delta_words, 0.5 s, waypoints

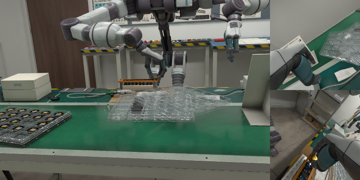R 92 355 1525, -1 100 0, 100 1 1, 17, tips 21 41 153, 34 77 154, 9 78 154. L 440 233 1311, 0 100 -1, 18 1 98, 30, tips 22 -23 153, 22 -93 155, 9 -54 92. Base. Camera 441, -2 27 96, 100 6 0

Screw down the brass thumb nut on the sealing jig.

R away 1 cw 43 close 15t501504499i499499499m500497499 L right 0 tipaway 0 open 1t500500500i500500500m500500500
